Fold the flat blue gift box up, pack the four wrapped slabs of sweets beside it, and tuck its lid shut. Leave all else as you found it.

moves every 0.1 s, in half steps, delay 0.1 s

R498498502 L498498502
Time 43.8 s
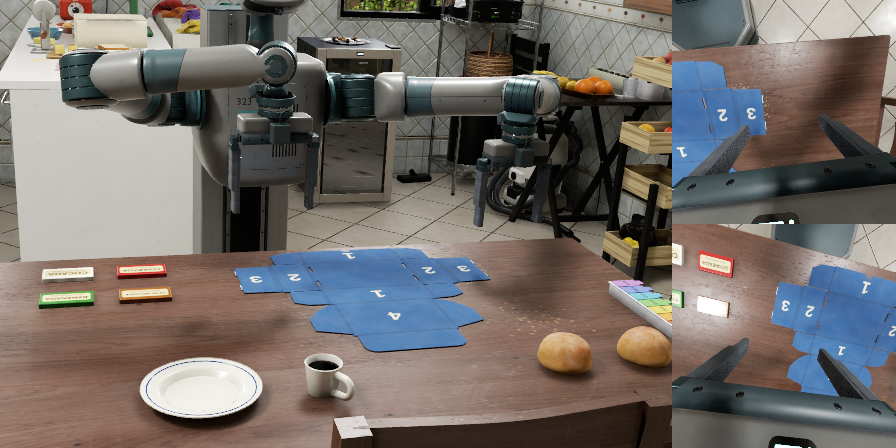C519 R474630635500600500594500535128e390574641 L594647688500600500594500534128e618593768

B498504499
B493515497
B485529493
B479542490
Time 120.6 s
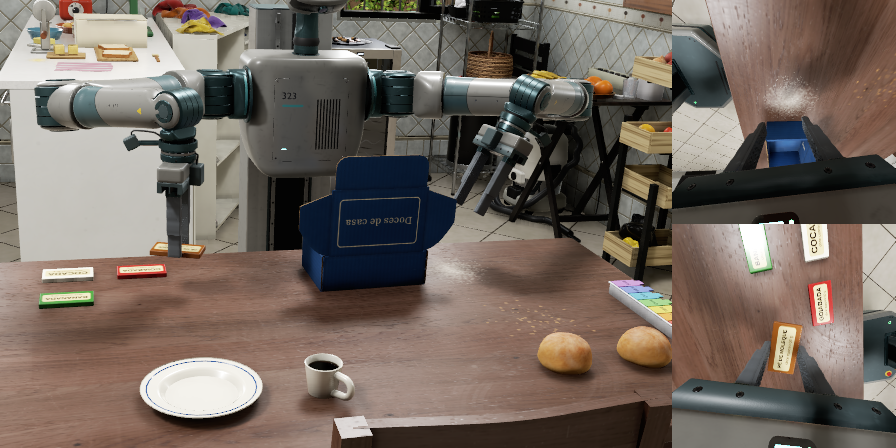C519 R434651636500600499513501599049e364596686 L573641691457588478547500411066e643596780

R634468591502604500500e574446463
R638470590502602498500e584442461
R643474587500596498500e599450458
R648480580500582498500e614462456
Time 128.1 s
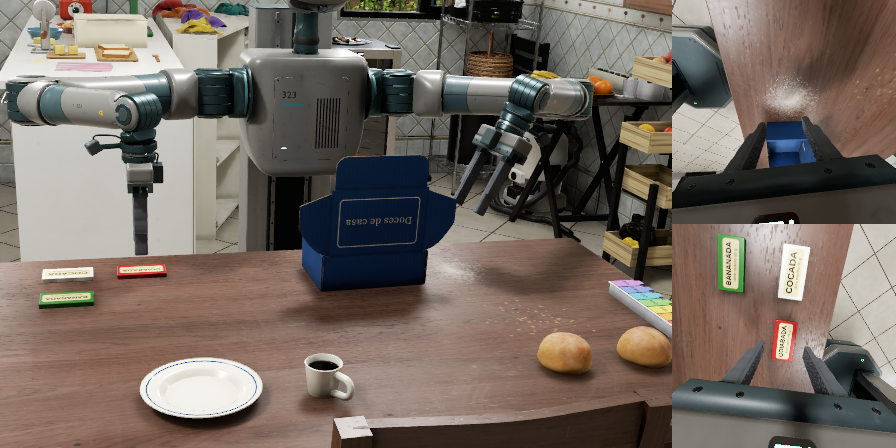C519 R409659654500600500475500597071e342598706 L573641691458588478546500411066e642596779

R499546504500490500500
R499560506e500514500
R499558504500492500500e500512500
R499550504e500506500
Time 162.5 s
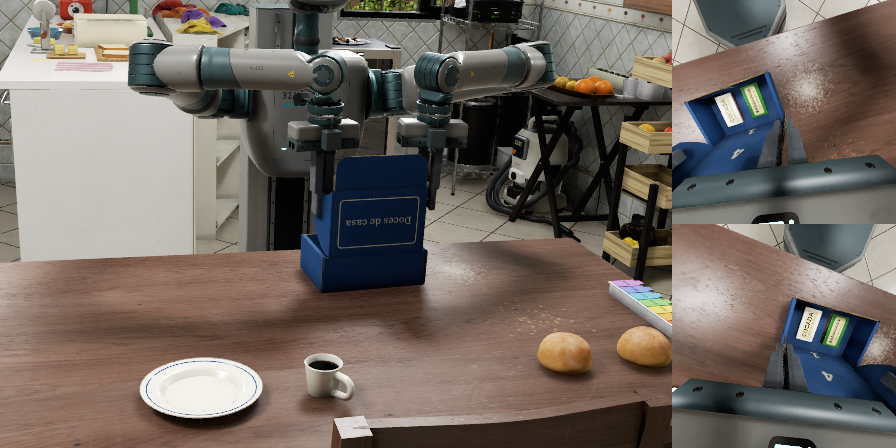C519 R496635650500600500590500544005e414572671 L548635666500600500599500515009e605570730

R498498502
L504498501500498500506
hold
hold
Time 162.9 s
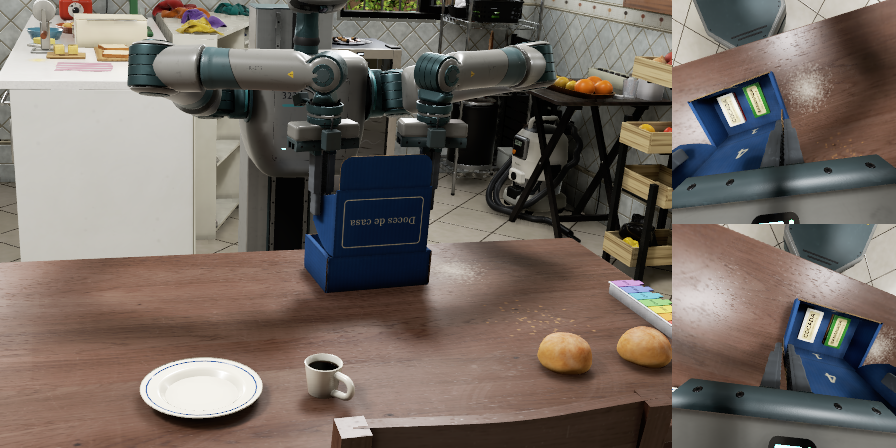C519 R496635650500600500590500544008e414572671 L549635666500600500599500515008e605570730

R500498502 L498498502500500500500
hold
hold
hold
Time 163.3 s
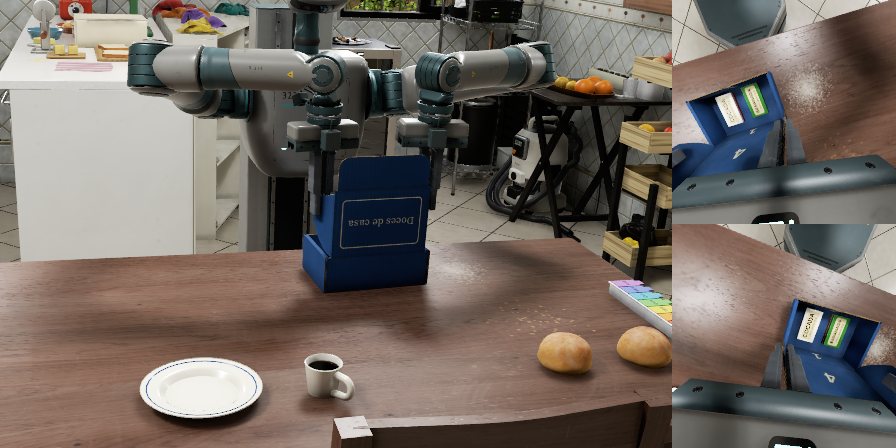C519 R496635650500600500590500544008e413572671 L549635666500600500599500516007e605570730

hold
R496498499500486500500 L503498503500514500500
R494498499500480500500 L506498501500522500500
R500498502500504500500 L500498502500498500500
R510498510500540500500 L487498503500460500500
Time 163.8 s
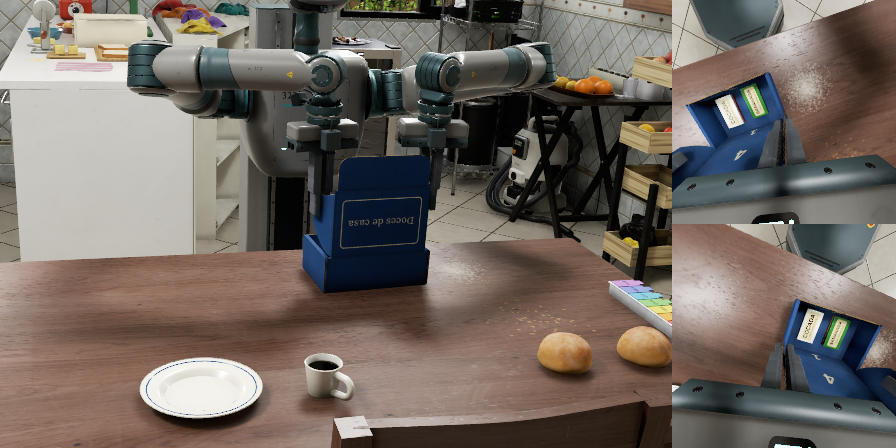C519 R496635650500600500587500548008e413573671 L549635666500600500599500511007e605571730

R519498515500572500500 L477498503500428500500
R523498515500588500500e526482504 L471498500500412500500e478480489
R526498514500594500500 L470498495500406500500
R525498510500592500500 L471498494500410500500
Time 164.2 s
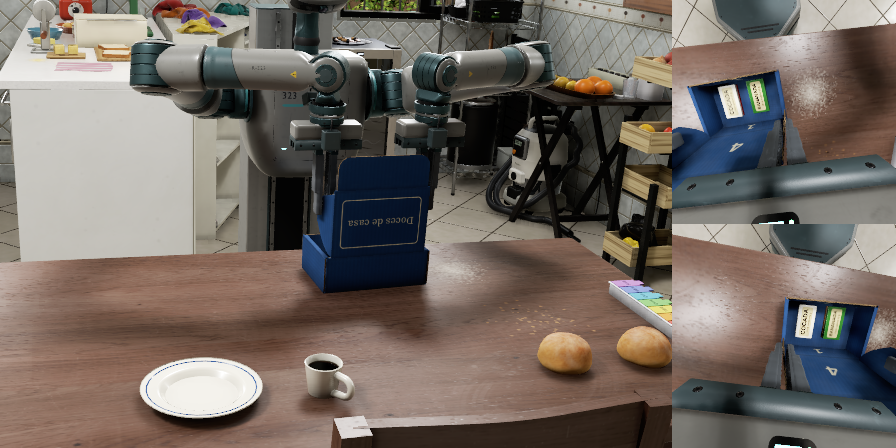C519 R498635651500600500597500523008e415572671 L547635666500600500593500537008e604569729

R519498506500568500500 L481498494500434500500
hold
L496498499498484500500
hold
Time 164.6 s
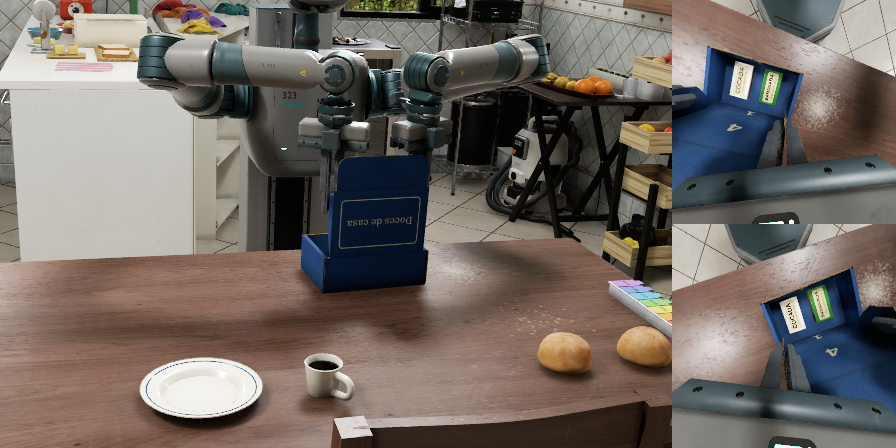C519 R501635652500600500598500483009e419569672 L543635665500600500571500570008e600567728

hold
hold
R488498499500468500525 L509498506500532500525
R478496497500434500500 L518498510500566500500
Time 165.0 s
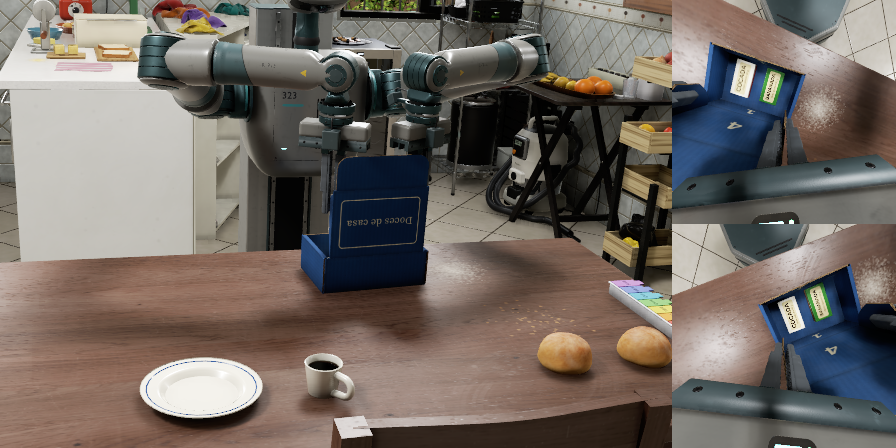C519 R502635652500600500598500481009e419569672 L543635665500600500570500572009e600566728

R471496494500402500500e477520495 L526496512500594500500e523522509
R472492490500388500500e476520497 L529492508500608500500e523520509
R474476488500388500500e484510498 L529480506500610500500e517514508
R478456487500396500500e490502500 L526464504500606500500e511508506
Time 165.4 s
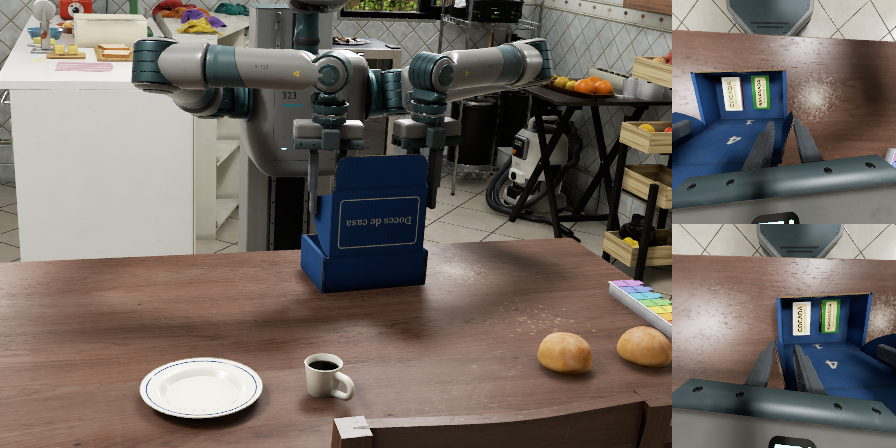C519 R498635651500600500597500523034e415571671 L546635666500600500593500538034e604569729

R484426488500418500500e499482506 L518434500500584500500e501488506
R491396494500444500500e510462512 L515408499500556500500e490470506
R497372497500478500500e520442519 L515400497501510506500
R506358501500508500500 L519410496503468513500
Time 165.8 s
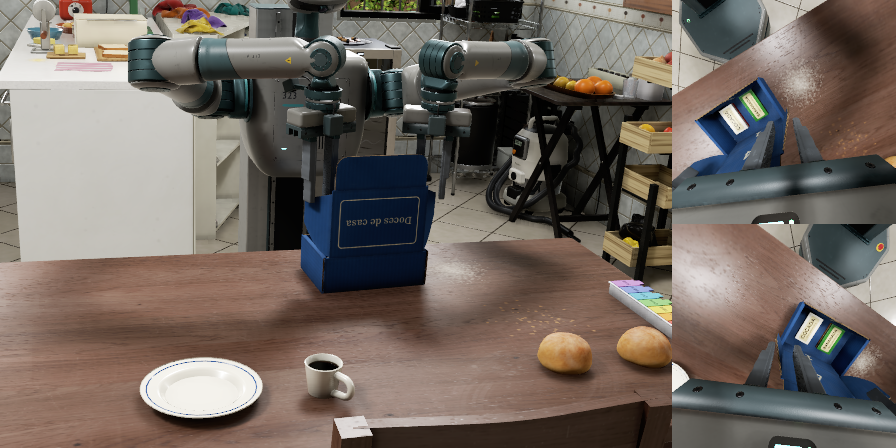C519 R495626649500600500575500566034e414569672 L550627666500600500599500490034e605568731

R528364502500534500500 L528432494504430519500
R556382504500550500500 L534450493507406524500
R589418505500552502500 L537462492507392526500e530494531
R610454504500548502500 L535468491508388526500e535494538
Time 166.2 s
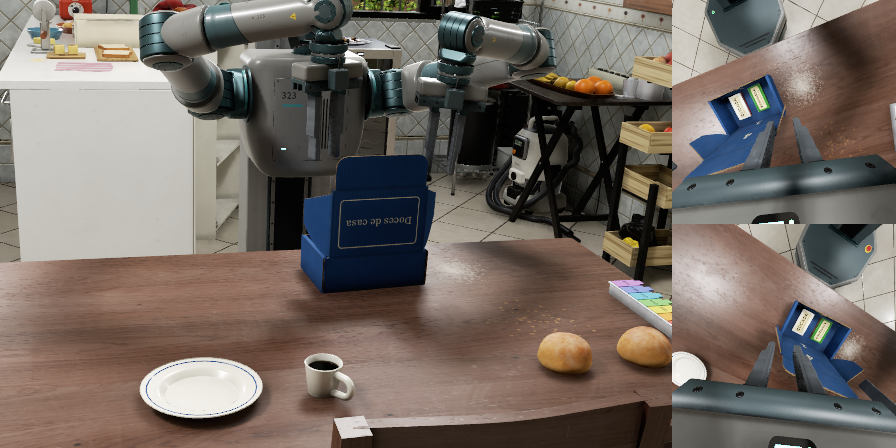C519 R498605649501600500582499558034e420558676 L554615665491600500598509516034e606564734

R620480504498542502500 L534470493507390526500e536492541
R612492502498536500500 L530472494507398524500
R579496503498526500500 L521480497504426517500
R544498504
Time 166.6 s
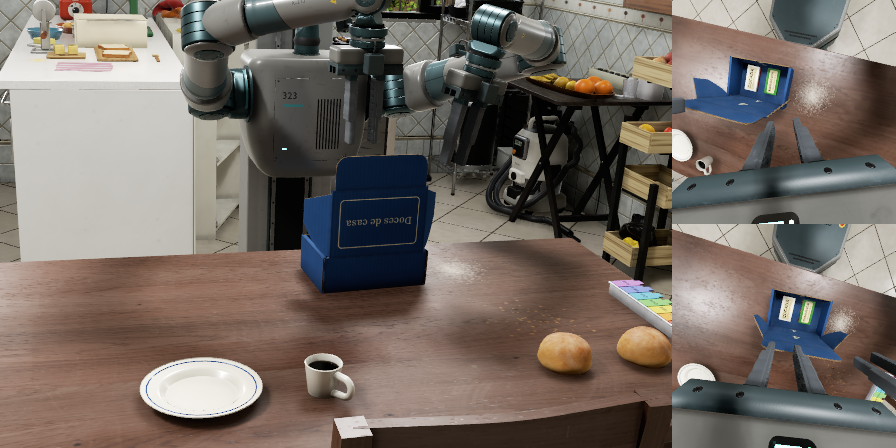C519 R516599649499600500593500536034e440554679 L559610663478597495571519568034e612562741

hold
L496496499
hold
R498498502
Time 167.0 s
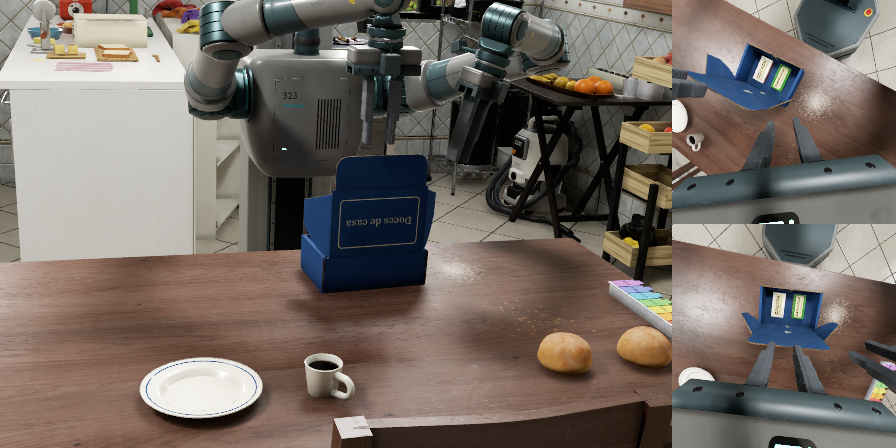C519 R522599649499600500595501530034e446554680 L561609663475597492556521580034e614562743

hold
hold
R496498501
R494498501 L496498501
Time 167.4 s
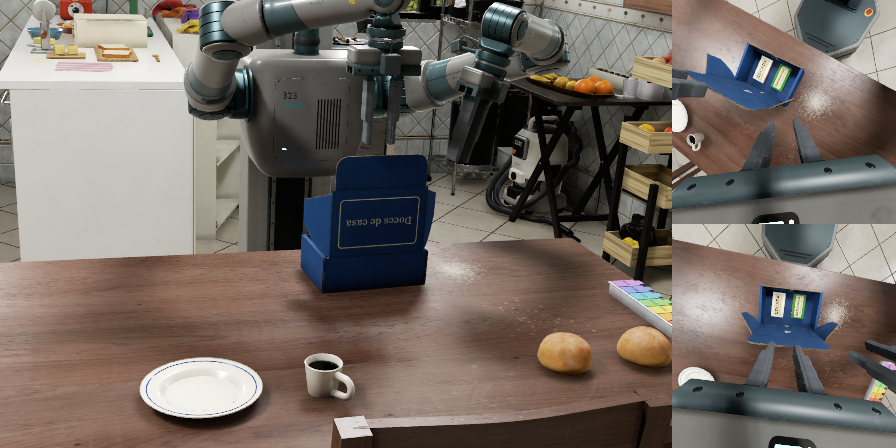C519 R522599649500600500595500530034e446554680 L561609663475597492556521580034e614562743

hold
hold
hold
hold
R498514502500498498526 L498498502500500500526
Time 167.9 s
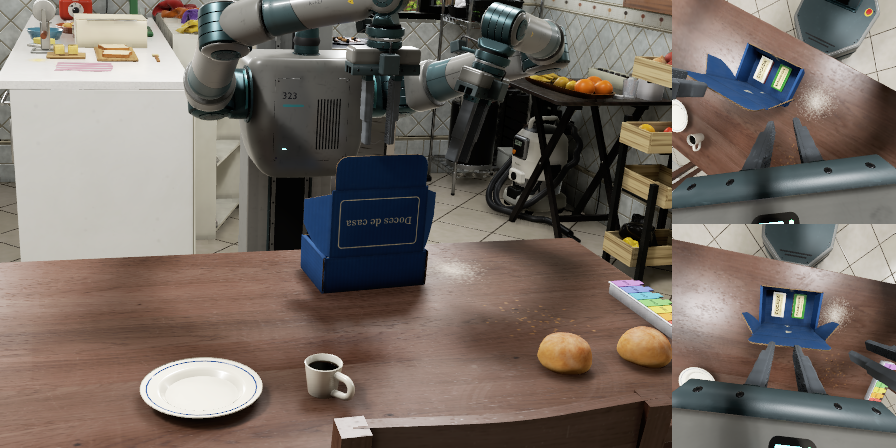C519 R521599649500600500595500530034e445554680 L561609663475597492556521580034e614562743

R498530502
R495536505e490516488
R494530509
R492516517
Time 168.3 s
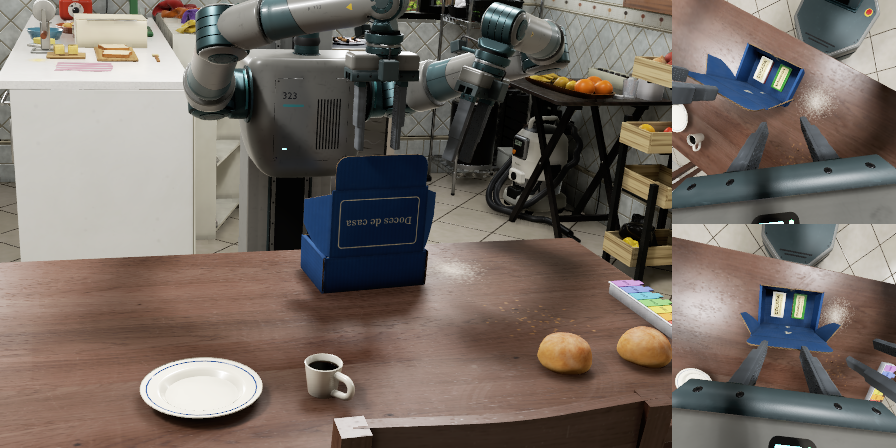C519 R521603649500600500595500531060e444556679 L561609663475596492556521580060e614562743

R490508525
R490502528
R490502528
R490504528 L498498502
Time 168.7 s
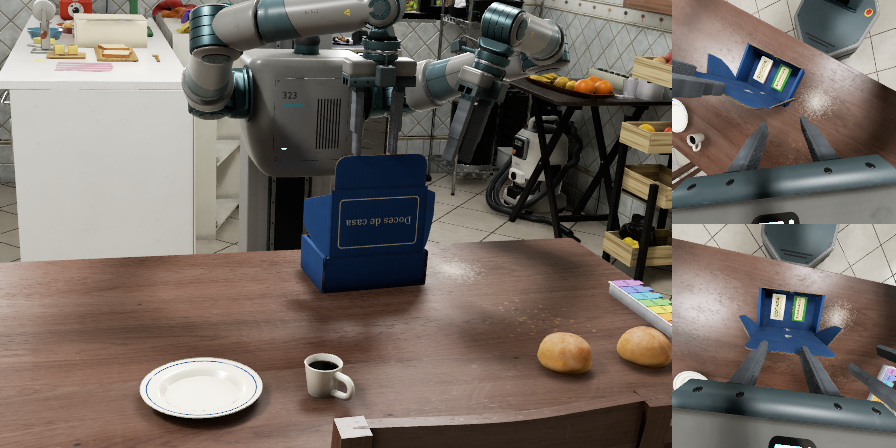C519 R520605651500600500595500531060e441556678 L561609663475596492556521580060e614562743

R490506528
R490508528
R489512530
R489516530
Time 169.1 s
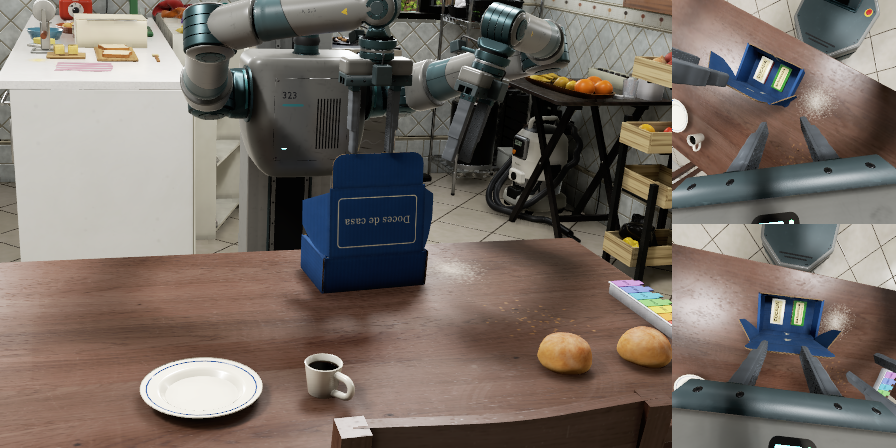C519 R519605656500600499595500531060e438555678 L561609663475596492556521580060e614562743

R489520532
R488524534
R488530536
R490538537e481510494
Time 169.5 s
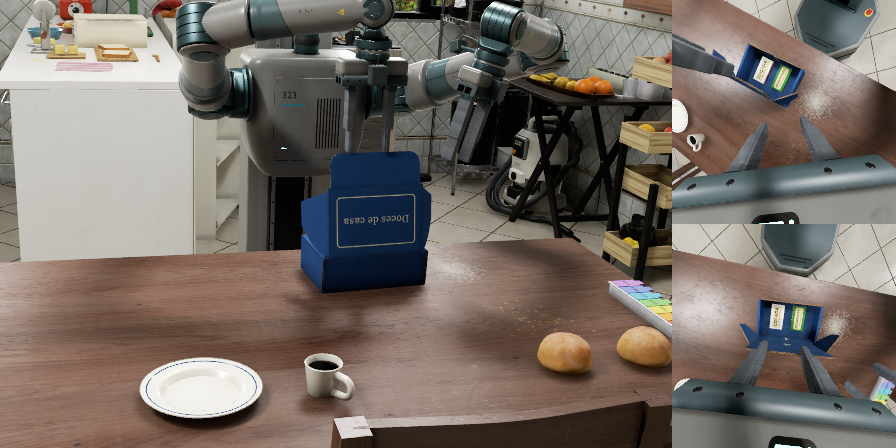C519 R517606661500600499595500531060e435555678 L560609663475597492556521580060e614562743

R489546539
R490556535
R491562531
R493560523
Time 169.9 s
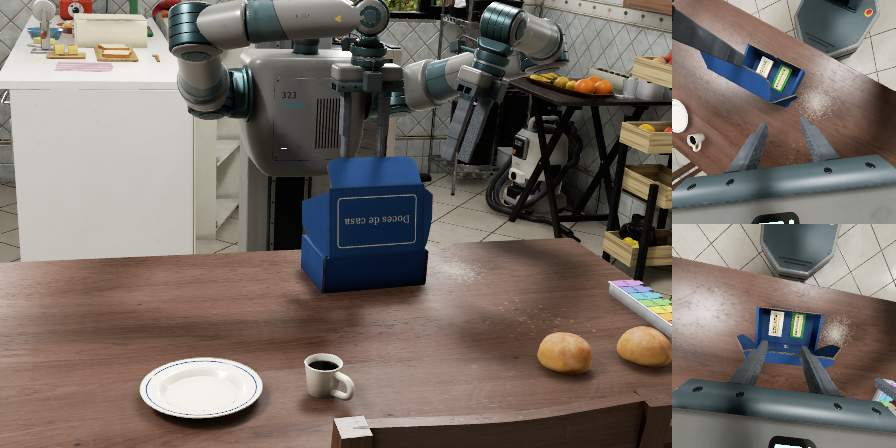C519 R515611666500600499595500530060e431556677 L560609663475597492556521580060e614562743

R497556514
R500554498
R505546487
R506512483
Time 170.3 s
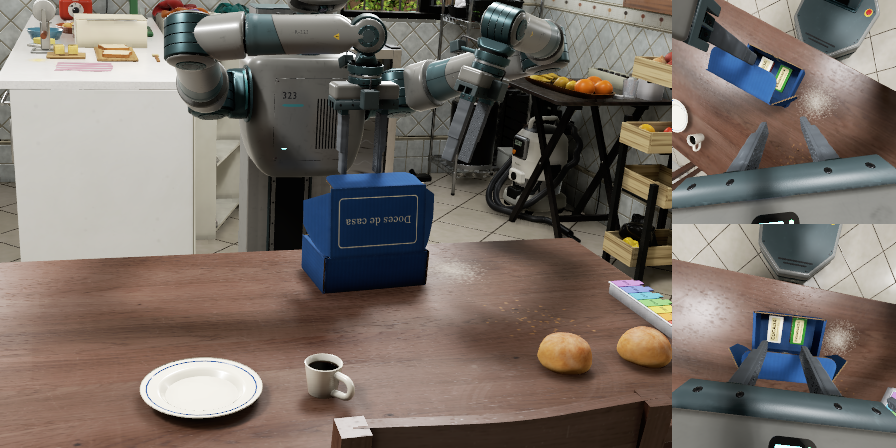C519 R515620669500600500595500531060e430560675 L561609663475597492556521580060e614562743

R505472485
R506442481
R505430477
R494430470500504498500e507472514
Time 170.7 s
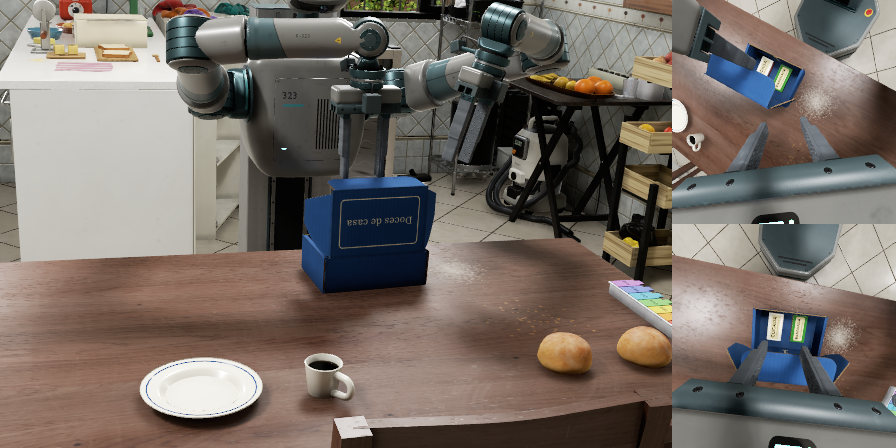C519 R516619666500600500595500531060e431560675 L561609663475597492556521580060e614562743

R477432466501512496500
R435432461504526493500
R397434455507544487500
R377458434513562478500
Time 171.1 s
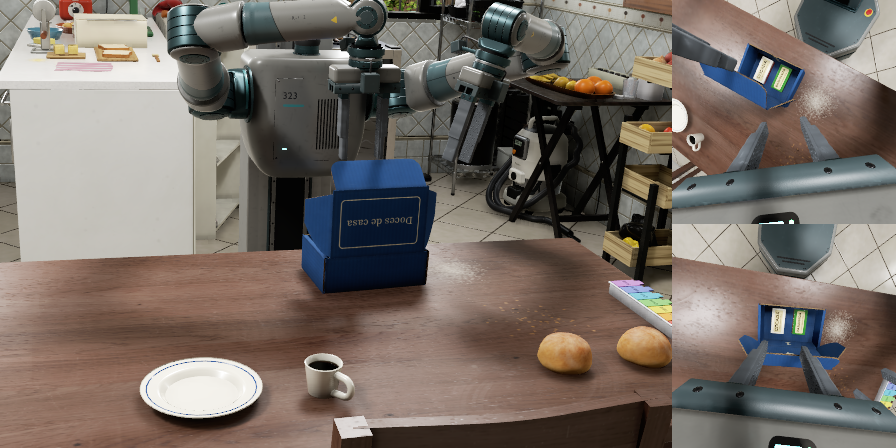C519 R513608661502600501597498526060e429556677 L561609663475596492556521580060e614562743

R380492412518576473500e362534494
R403522401523578472500
R429538404522572476500
R457532433514550483500
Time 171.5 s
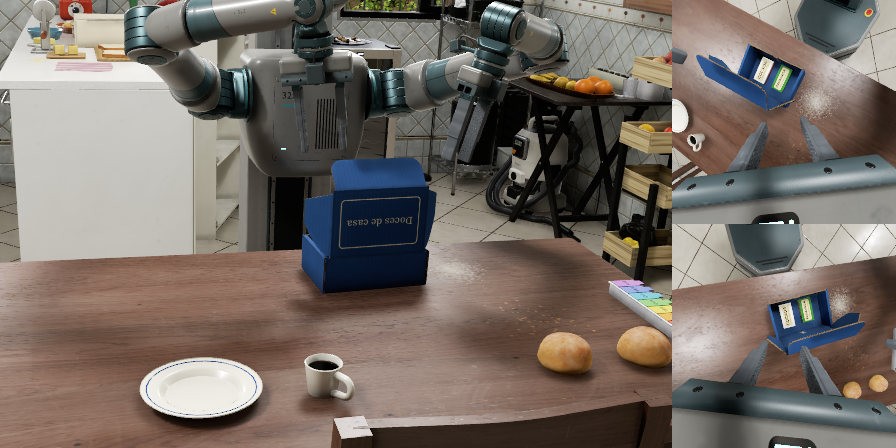C519 R495605649516599506598485489060e409559677 L560609663475597492556521580060e614562743

hold
hold
hold
hold
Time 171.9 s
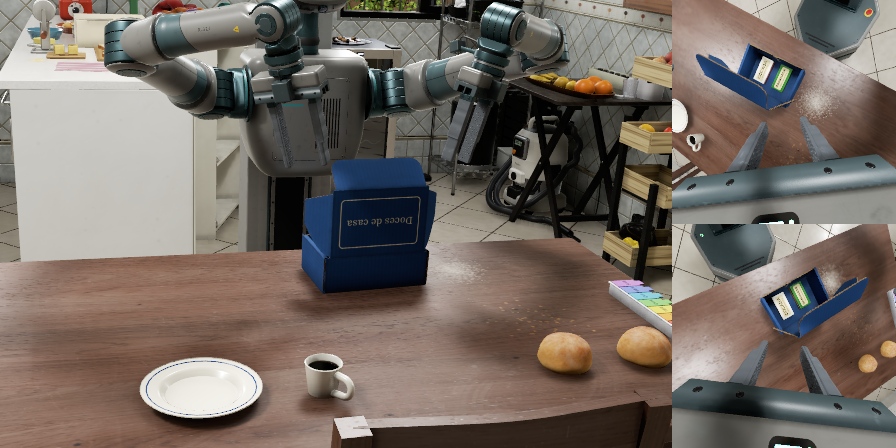C519 R490609640525597508592479467060e401564676 L560609663475597492556521580060e614562743

R500500500500500500500
hold
hold
R509530504 L488530499500498500500
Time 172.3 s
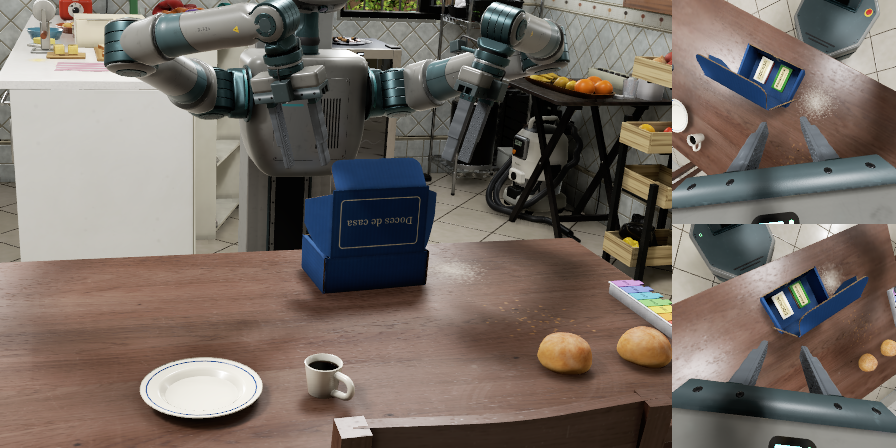C519 R490609640525597508592479467060e401564676 L560609663475597492556521580060e614562743

R517564506500498500500 L478564497
R527596506e510546482 L469596493500496498500
R531606507500496500500e515548481 L463604490500494500500
R538586513 L457586490
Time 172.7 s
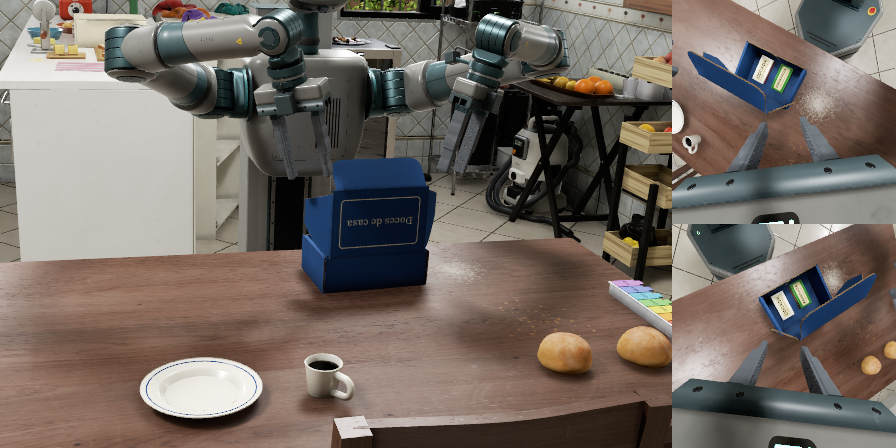C519 R492616640524597508592479467060e402568675 L558616662475597492555521581060e615565741

R545558520 L450558493
R548530525 L446530492e474506470
R547514527 L444514492
R543504528 L448506495
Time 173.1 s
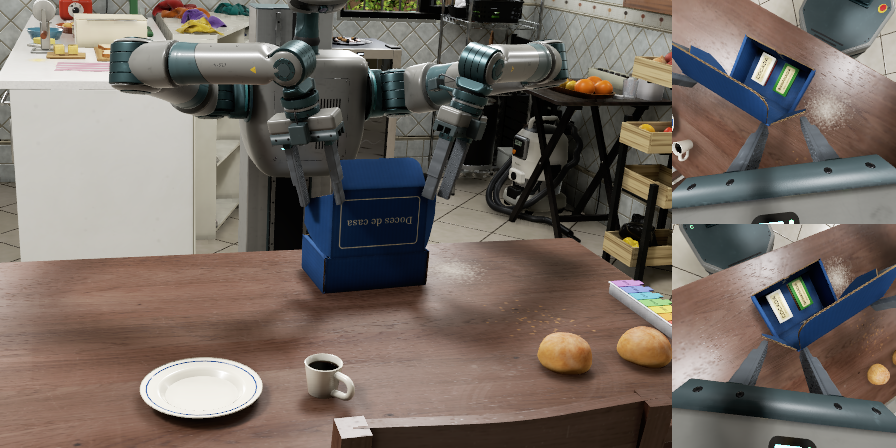C519 R499628642524597509593480468060e405572673 L551628660476597492554521582060e613570738

R536502531 L452504502
R522504531 L465504511
R507506532 L475504519
R497508530 L484508525
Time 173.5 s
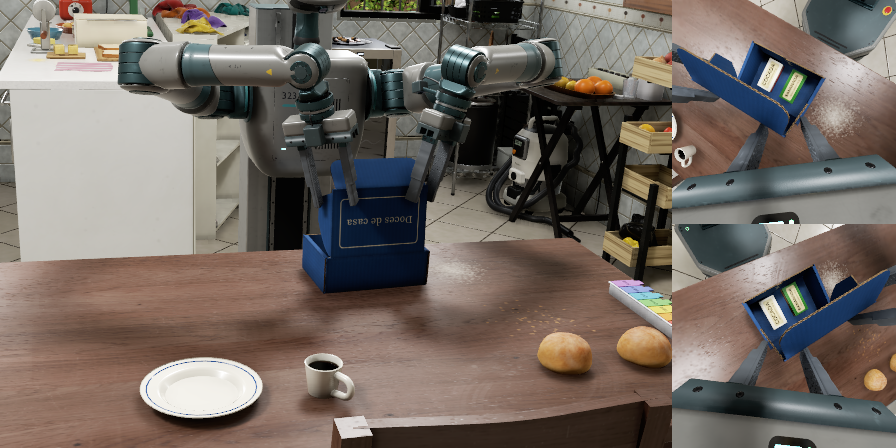C519 R504629647524597508593480468060e409572672 L544629660476597492554520582060e610569735

R492510529 L488510526
R492514527 L490514526
R490518525 L490518525
R493522523e490506500 L491522523
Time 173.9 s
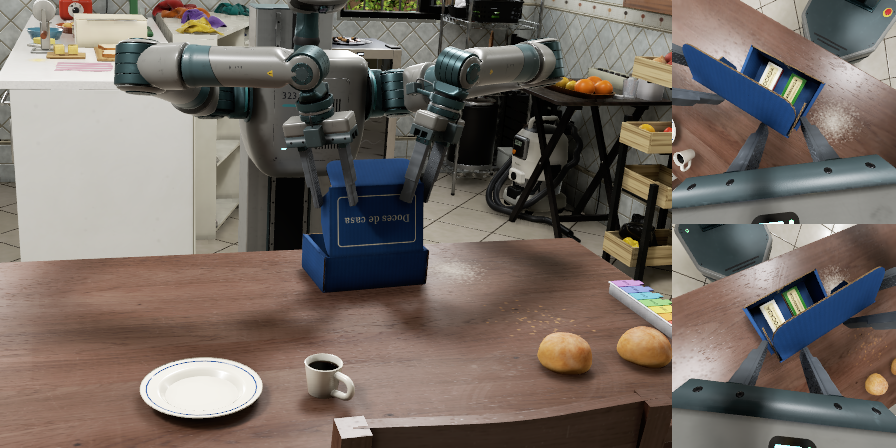C519 R504631651524597508593479469060e407572672 L542631664476597491554521582060e611569736

R493524521 L491524521
R493528523 L493528521
R492532525 L493530523
R490538526 L490536526
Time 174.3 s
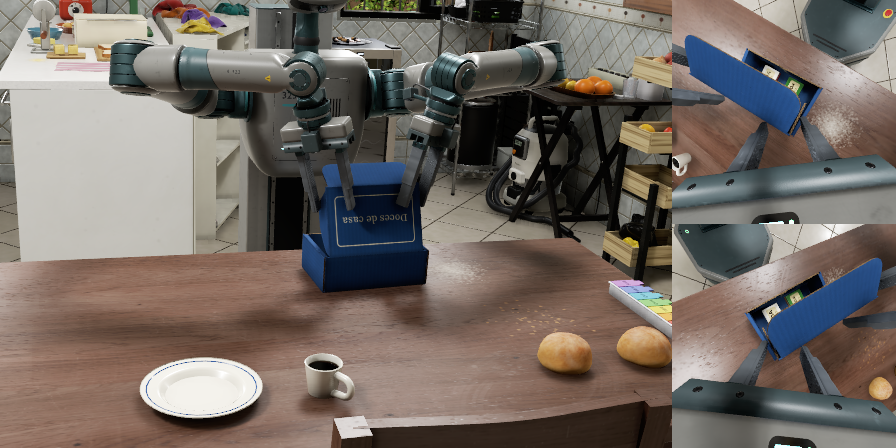C519 R503634654525597508593479469060e404573672 L540634667476597491554521582060e613570737

R490542528 L489542530
R489548530 L489546530
R491550531 L489550530e508518502
R492550529 L490550528
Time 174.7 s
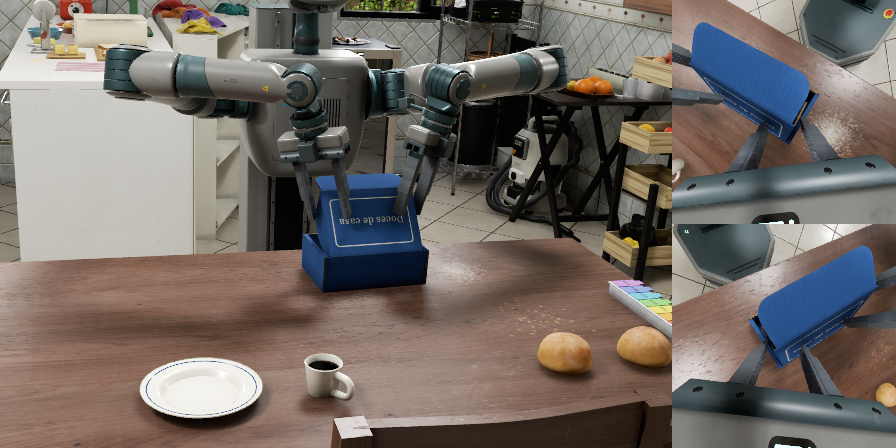C519 R501640658525597508593479468060e402576672 L539640671475597491553521582060e615573738

R492548527 L490546526
R494534519 L491534521
hold
hold
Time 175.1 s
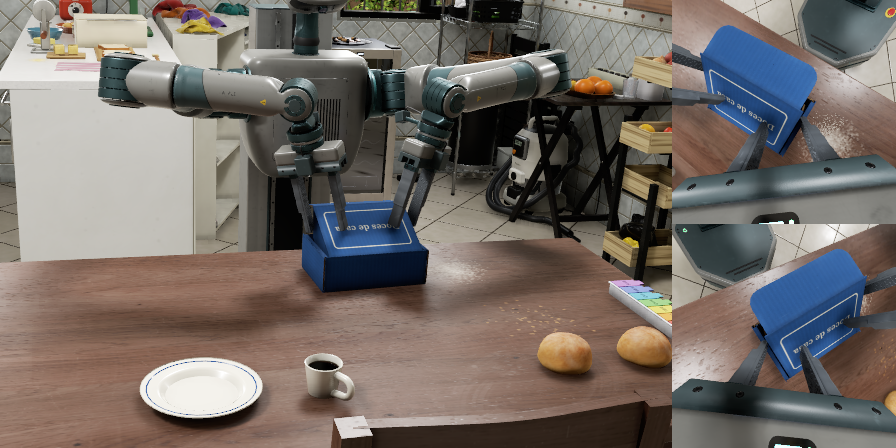C519 R500648662525596508593479469060e399580672 L538648675475596491554521582060e616575739

R499502504
hold
hold
R492482492 L509480504
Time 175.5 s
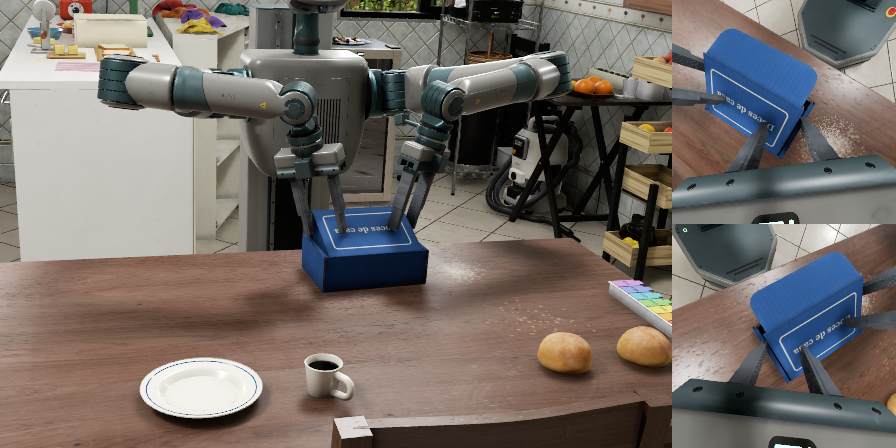C519 R500649662525596508593479469060e399580672 L538649675475596491554521582060e616576739

R489464475 L519456506500504498500
R499454438500498500500e516484500 L521422507496522491500
R521456406497488497500 L515396507487546483500
R547476388490460492500 L505378505481572475500
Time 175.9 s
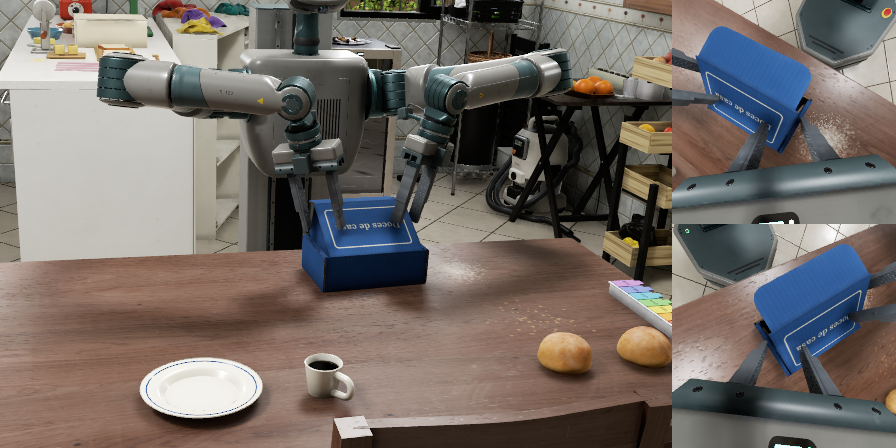C519 R499645659525597509593479469060e399579672 L540644676476597491556521580060e617574740

R565502390483430486500 L495374503480592471500e461434491
R584540416477414483500 L480396500480606469500e452446477
R593572451478416481500 L467426499485614468500e444460465
R590590491481434484500 L456458496488618469500e441480452
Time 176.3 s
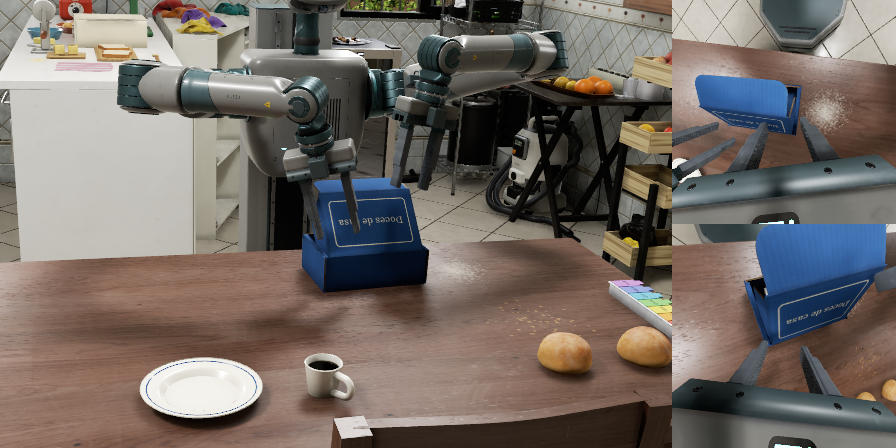C519 R508644642527596510596473498060e411583669 L540625676486598489587518546060e612564740

R576592517487454487500 L450478495490620469500e438490447
R546574533492474490500 L446488492492620470500e438496447
R520552537 L446492492492620470500e439498452
R502528529 L444492494492620470500e442498456
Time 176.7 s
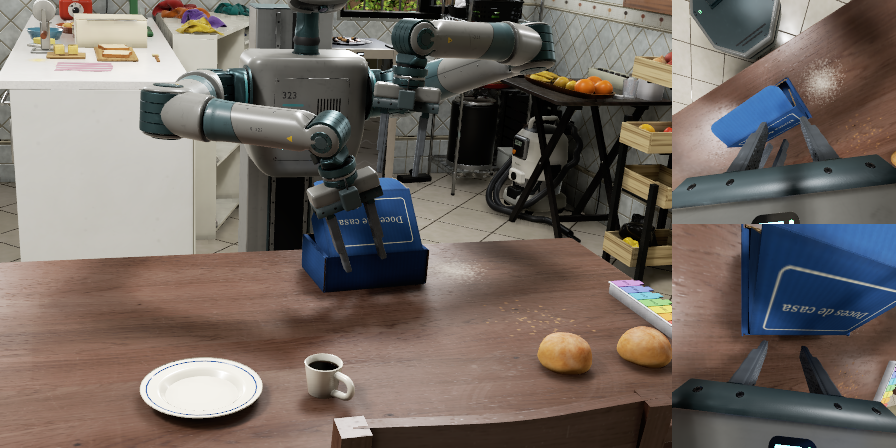C519 R520657642531594512590467529060e420593667 L533620675496599490599503483060e603561733

L444494494492620470500e444500459
R498502510498500500500 L446496494492620470500e447502462
L448502495492614472500e454506467
L459522501495586478500
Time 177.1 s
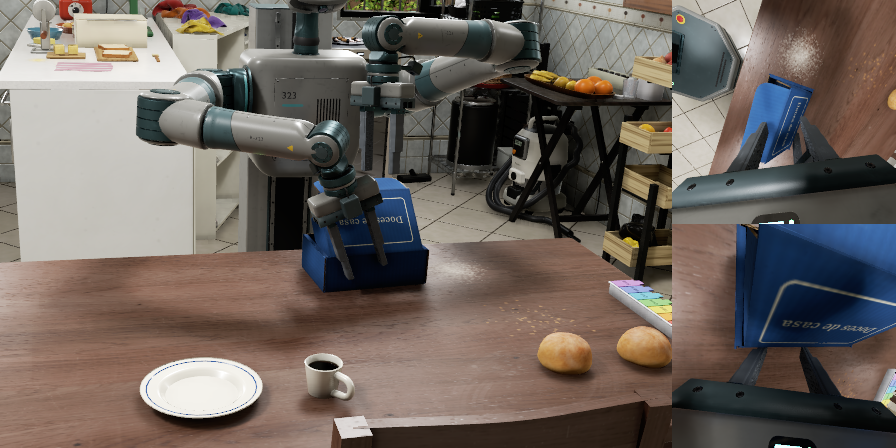C519 R520661645533594512589465531060e418595667 L524620674504599486567487427060e594560727

L471546510495554487500
L482564517497526493500
L489572520
L494574519500504500500
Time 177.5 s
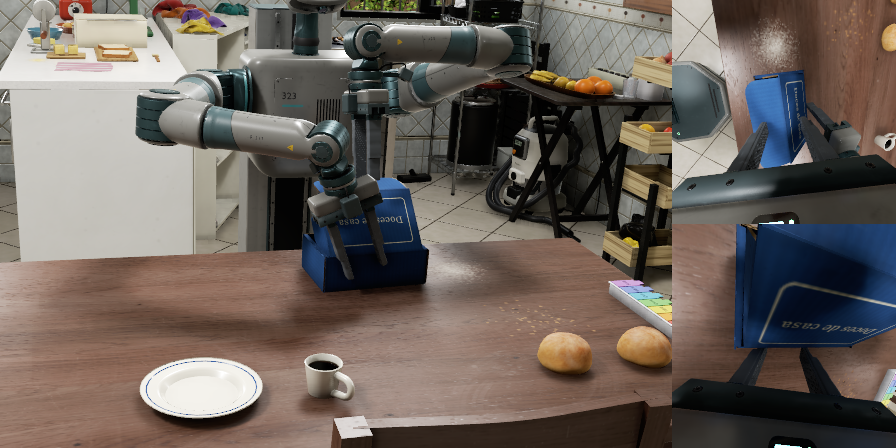C519 R520661645532594511589466531060e418595667 L518625674507598480533479408060e590563723

L496576518
L500568508
L502560500e505534489
L506548491
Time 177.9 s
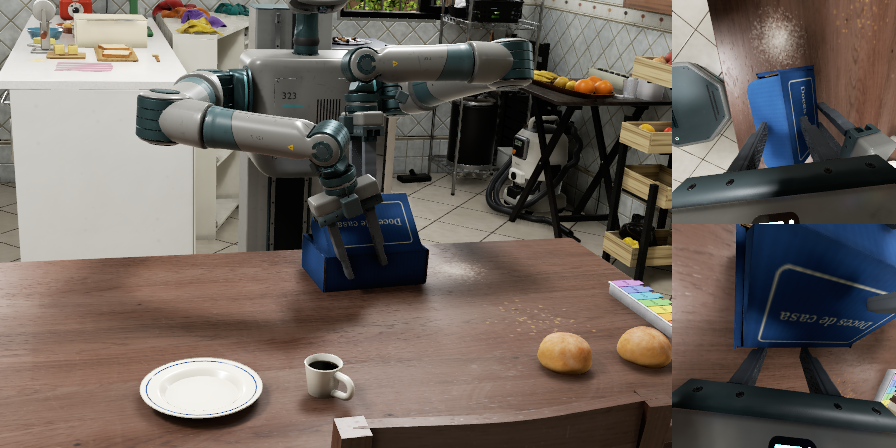C519 R520661645532594511589466531060e418595667 L517637677507598481532479407060e592569721

L507540487
R500500502 L508532483
L506528481
L505526487
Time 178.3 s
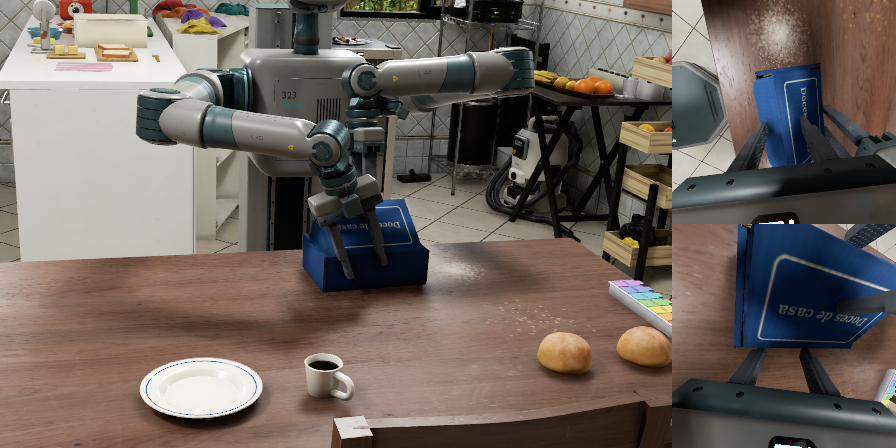C519 R520661645532594511589466531060e418595667 L518644675507598481531480407060e592573720

L501526496
L498524508
L495524515502500500500
L495518515521500507500
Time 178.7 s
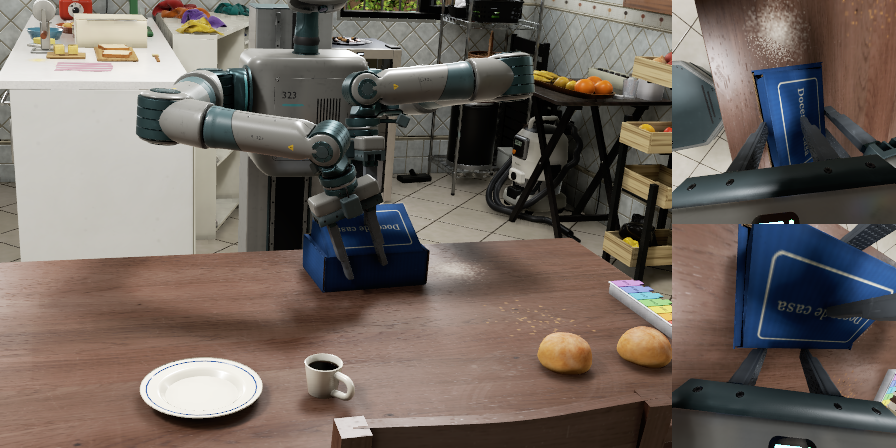C519 R520661645532594511589466531060e418595667 L518647674507598480532479407060e592575719

L497508512540500513500
L496502509557500521500
L499502506560500524500
L499510504547500519500
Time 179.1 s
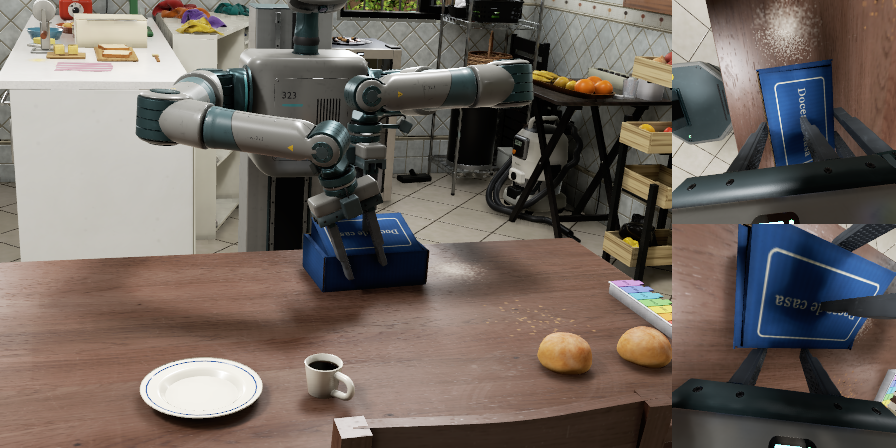C519 R520661645532594511589466531060e418595667 L518649676502600496532495405060e592579718

L500518502
L500524502
L500526502e495514495
L500520500
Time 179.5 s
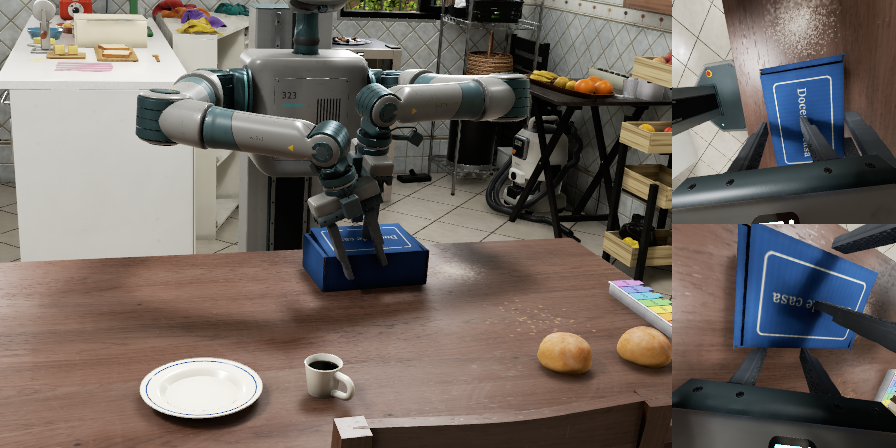C519 R520661645532594511589466531060e418595667 L518651676495599516532517407059e590585715

L500512500
hold
hold
hold
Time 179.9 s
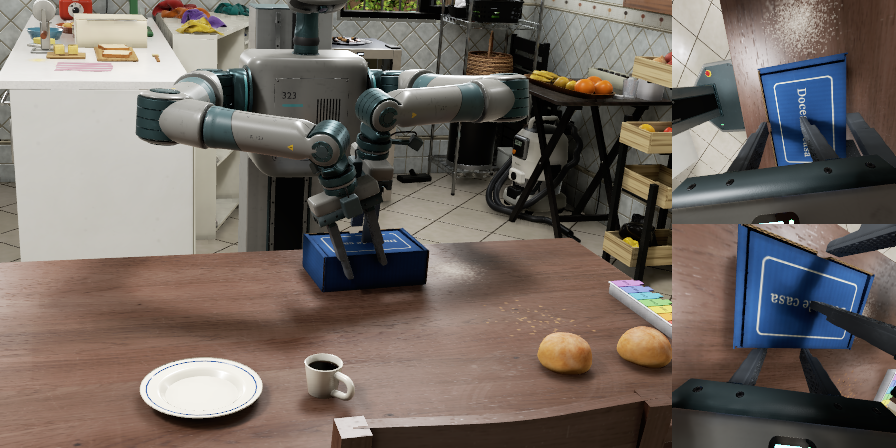C519 R520661645532594511589466531060e418595667 L518653676495599516532517407059e590586716

hold
R502500500
R504500501
hold
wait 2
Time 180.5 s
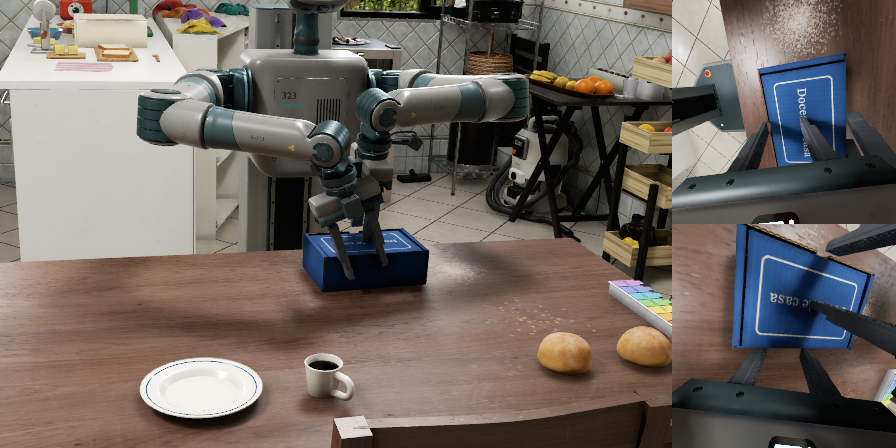C519 R521661645532594511589466531060e419595667 L518653676495599516532516407059e590585716

hold
R498488481 L500484502500500500500
R492476463 L502462502496498499500
R471450455500500502500 L511442506493496496500
R447426462e476460505 L523426515489494495500
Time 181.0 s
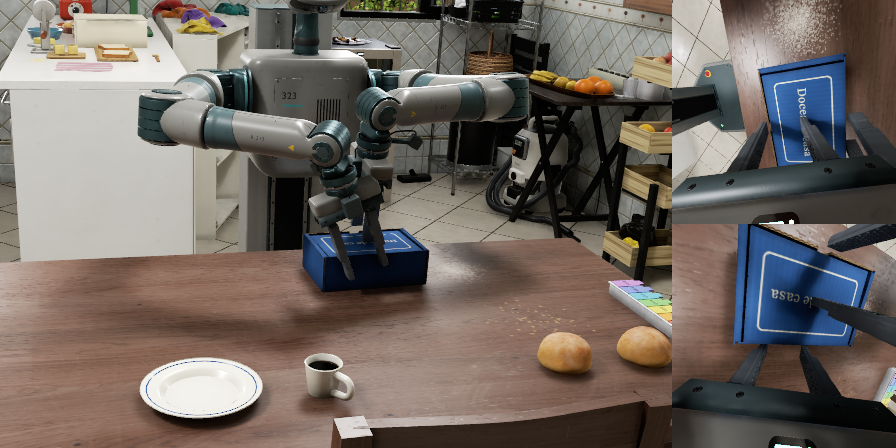C519 R521660643532594511589466531060e419595667 L518652676495599515532516407060e590585716

R425406469497498505500 L547412529483490494500
R410400474495494505500 L571402540479486493500
R397406485492486507500 L600408549480480500500e601448590
R385414499490476508500 L621422553482478508500e621468611
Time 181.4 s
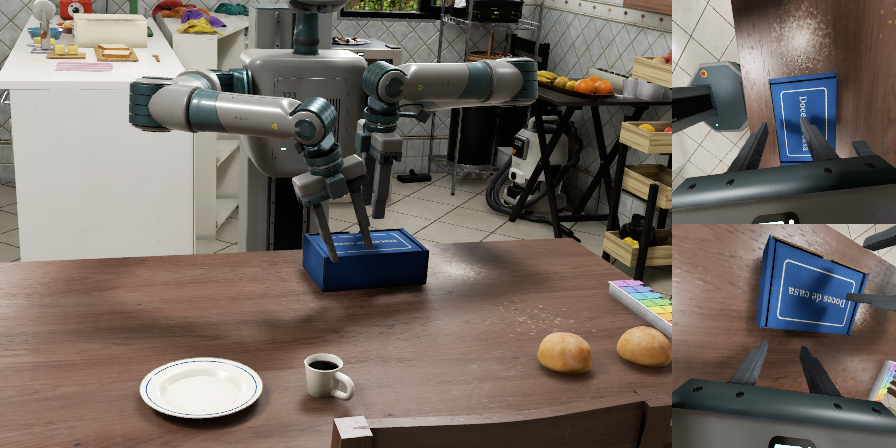C519 R511648637531595510589468532060e414588668 L524640679497600507537507407060e596576721

R377424512488468510500 L635442556486476517500
R372434521488460510500 L641458556489476522500
R376440524486460509500 L636470553493476523500
R386450524488462510500e425478526 L619478545495480521500
